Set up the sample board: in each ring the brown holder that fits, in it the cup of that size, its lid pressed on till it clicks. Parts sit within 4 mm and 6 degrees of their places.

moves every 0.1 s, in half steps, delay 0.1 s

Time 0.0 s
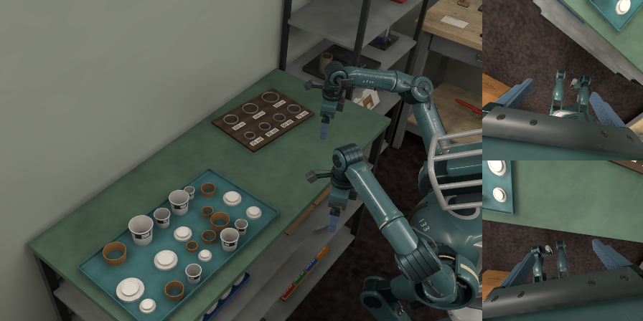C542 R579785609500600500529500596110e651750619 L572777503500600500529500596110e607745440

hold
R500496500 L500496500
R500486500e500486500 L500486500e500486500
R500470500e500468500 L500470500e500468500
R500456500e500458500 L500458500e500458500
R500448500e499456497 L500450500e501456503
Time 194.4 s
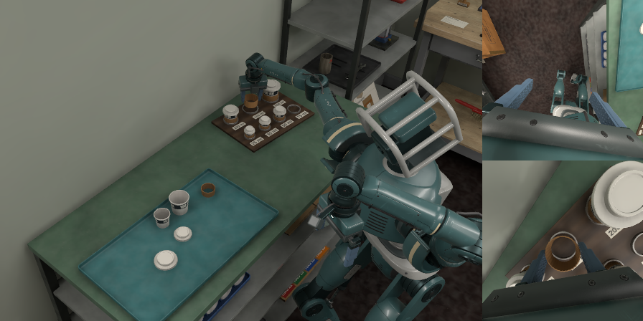C542 R518836717496597522598499521060e574775654 L559746451500600500455500589110e628714429

R500504500
R500500500
hold
R498502499
R500510500
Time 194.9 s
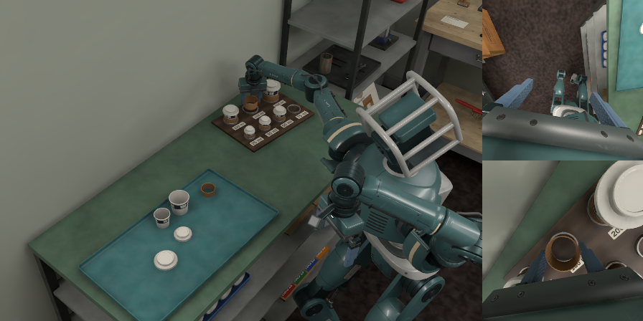C542 R518837717496597522598499521060e574775654 L559746451500600500455500589110e628714429

R498516499
R497522501
R498522499
R500516500
hold
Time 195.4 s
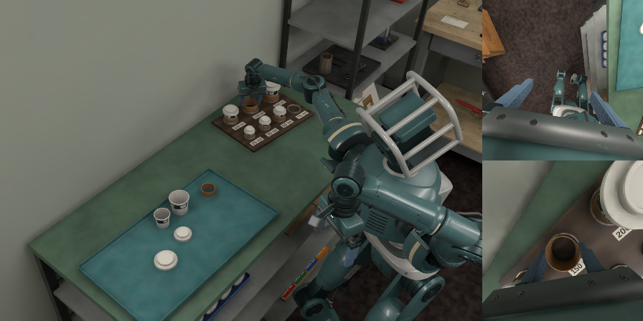C542 R518842717496597522598499521060e573776653 L559746451500600500455500589110e628714429

R500502500
hold
hold
R500502500500500500518
hold
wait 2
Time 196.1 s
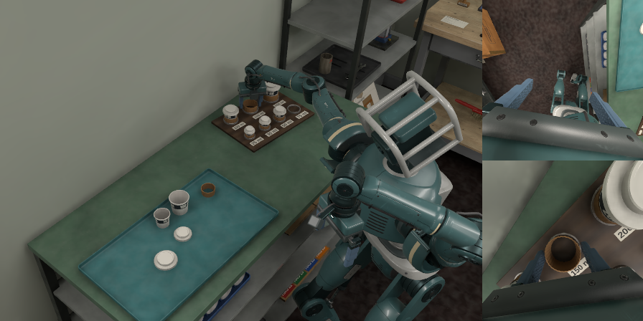C542 R518842717496597522598499521074e573776653 L559746451500600500455500589110e628714429

R500492500
R500472500
R498450495e512492502
R491430479e519486504
R483422458500500500503e520478505
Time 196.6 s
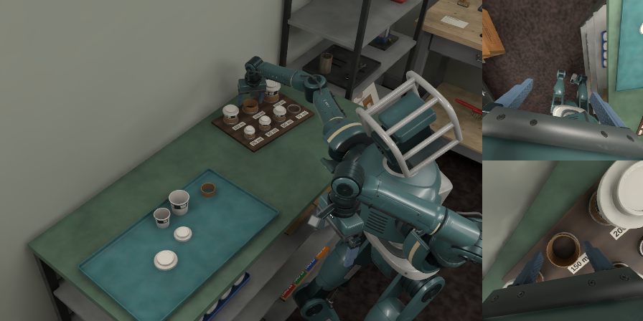C542 R517835716496597522598500521078e576774654 L559746451500600500455500589110e628714429

R471430433e527478501
R464448413e520484502
R460466401e511490501
R457480397e500496500
R456490395
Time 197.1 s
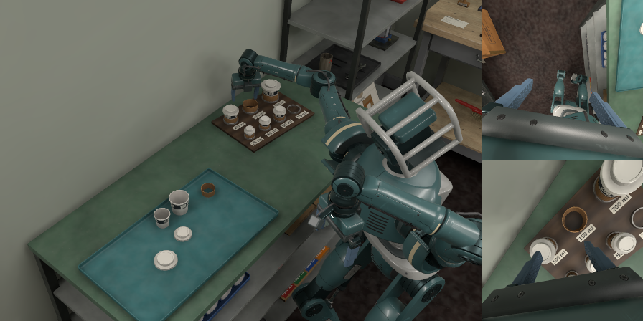C542 R508820696496597522598500521081e580770654 L559746451500600500455500590110e628714429

R455494396
R456498395
R456502395
R456502395
R455500396e453514489
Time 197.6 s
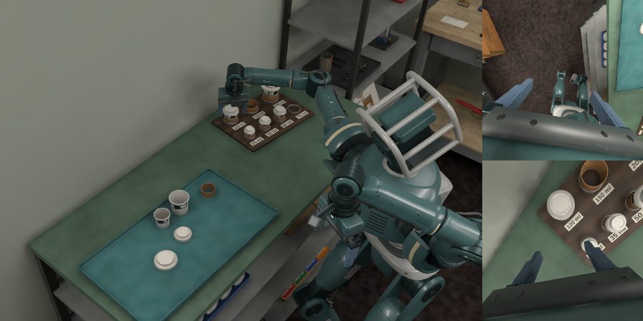C542 R497819670495597522598500521081e575770653 L559746451500600500455500589110e628714429

R456500395
R457500397
R457500397
R455500396500500500500
R456500395
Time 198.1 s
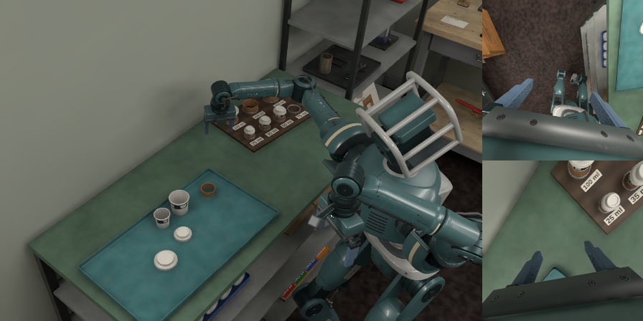C542 R484819639496597522598500521081e556774648 L559746451500600500455500589110e628714429

R456500395
R455500396
R455502396
R457500397
R458500396e433504436
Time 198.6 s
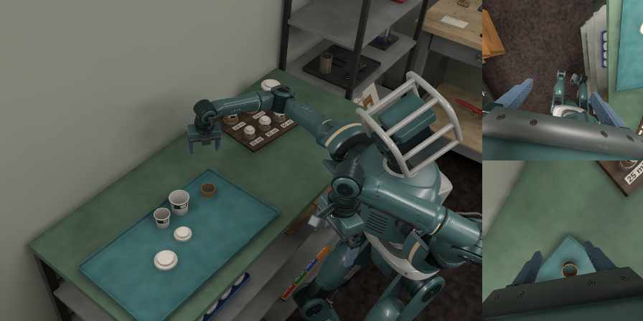C542 R471820611496598522598500521081e536779635 L559746451500600500455500589110e628714429

R456502395
R455506396
R457512397
R460518404
R466526418
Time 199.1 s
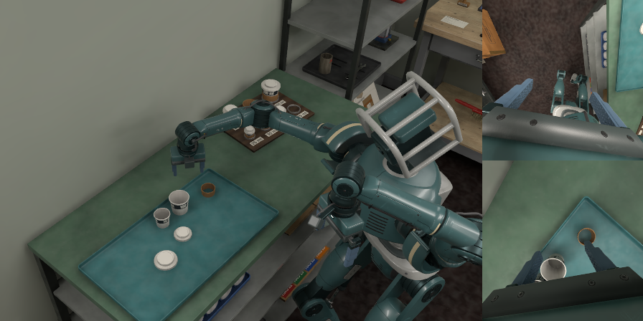C542 R459822583496598522598499521081e520780613 L559746451500600500455500589110e628714429

R474532437
R484532463
R495524485
R499512497
hold
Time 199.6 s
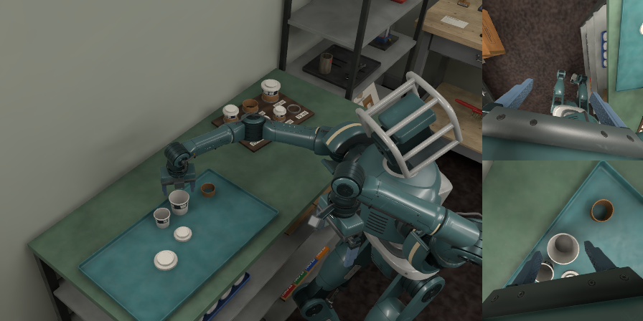C542 R454829572496598522598500520081e516782605 L559746451500600500455500589110e628714429

R500500500
hold
R499504502
R499514502
R499526502
R500536500
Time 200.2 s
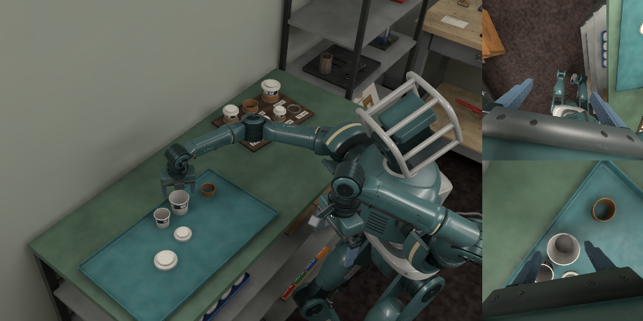C542 R454831572496598522598500521081e516783605 L559746451500600500455500589110e628714429

R500538500
R498528499
R498514499
hold
hold
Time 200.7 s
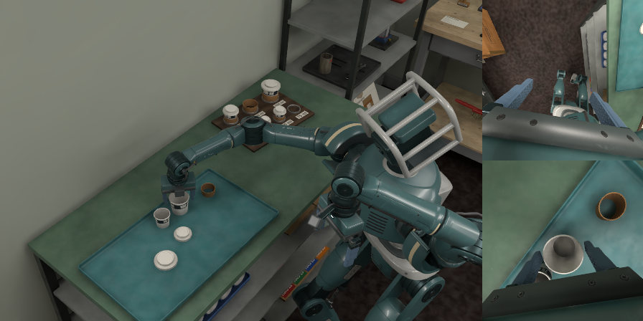C542 R454838572496598522598500521081e517785605 L559746451500600500455500589110e628714429

R500500500500500500482
hold
hold
hold
hold
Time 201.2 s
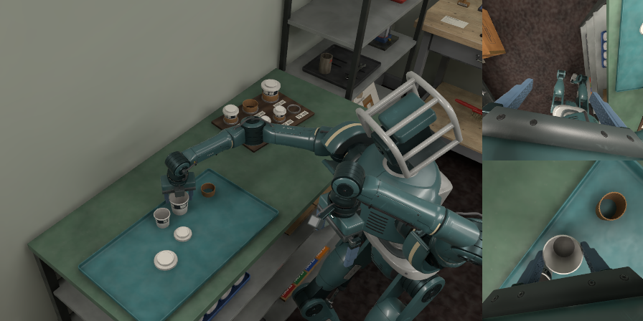C542 R454838572496598522598500521066e517785605 L559746451500600500455500589110e628714429

hold
hold
hold
R502484501
R502466504
R506444510
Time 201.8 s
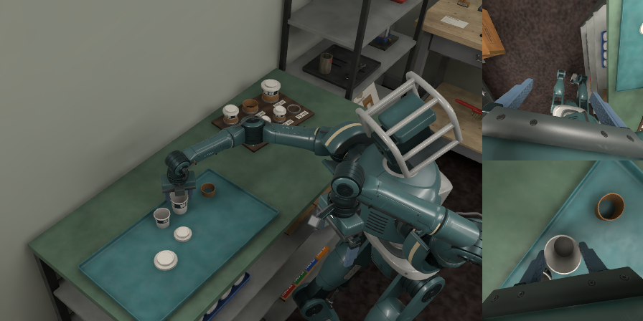C542 R454836572496598522598500521063e517785605 L559746451500600500455500589110e628714429

R510430522
R518422545
R527426566
R534442582
R537458592
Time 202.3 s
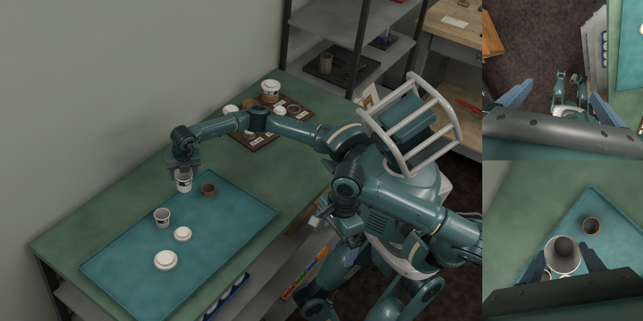C542 R460816585495598521598500521063e522778617 L559746451500600500455500589110e628714429

R540474599
R542484600
R544492601
R542498600
R541500602
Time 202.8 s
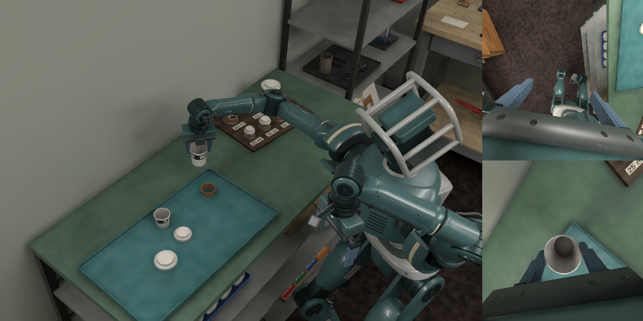C542 R471812610495598522598500521063e534776633 L559746451500600500455500589110e628714429

R541500602
R541500602
R544500601
R544500601
R541500602
